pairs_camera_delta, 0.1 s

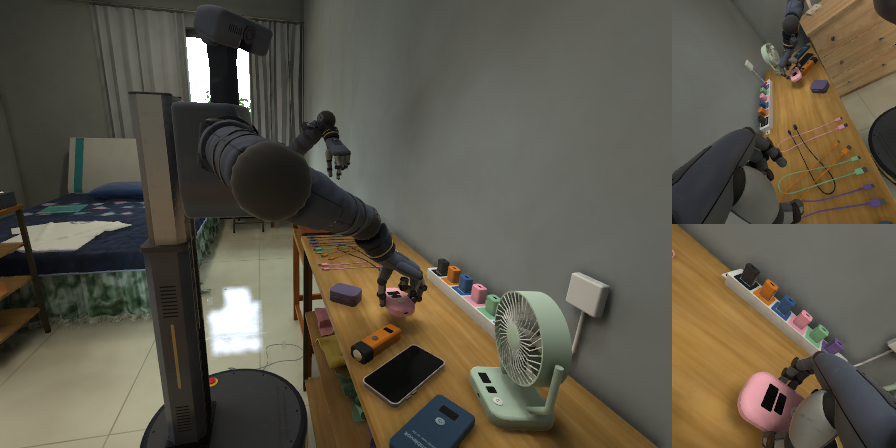R 144 175 772, -4 96 28, 97 -4 25, 54, tips 14 10 124, 24 79 125, 6 79 125, -10 43 56, -22 42 51. L -6 -183 1244, -3 96 28, -48 -26 84, 28, tips 15 -17 124, 15 -76 125, 7 -43 74, -10 -40 66, -21 -39 60. Base. Camera 442, 3 -96 -28

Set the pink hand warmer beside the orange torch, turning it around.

R: position x=-7 y=-1 z=-1 rotation rx=+0.8 ry=-9.1 rz=-2.6 grip=-15 thumb thumb_x=+2 thumb_y=+33 thumb_z=-7 index index_x=-1 index_y=-18 index_z=-3 middle middle_x=+0 middle_y=-17 middle_z=-4 ring ring_x=+0 ring_y=-1 ring_z=+0 little little_x=+0 little_y=+0 little_z=+0 | L: position x=+0 y=+0 z=+0 grip=+1 thumb thumb_x=+0 thumb_y=+0 thumb_z=+0 index index_x=+0 index_y=+0 index_z=+0 middle middle_x=+0 middle_y=+0 middle_z=+0 ring ring_x=+0 ring_y=+0 ring_z=+0 little little_x=+0 little_y=+0 little_z=+0 | base forward=+0 left=+0 turn_left=+0.0
